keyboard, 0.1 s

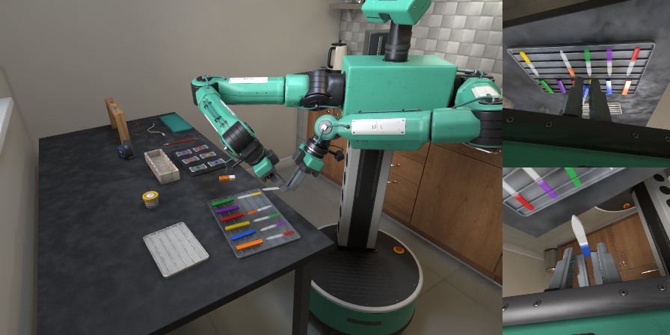R 79 512 832, 60 80 7, -11 -1 99, 30. L 109 517 835, -49 87 -6, 12 0 -99, 9. Camera 638, -1 48 88, 100 3 0

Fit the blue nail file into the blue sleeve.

R> a5 r10 s1 z16 L> x9
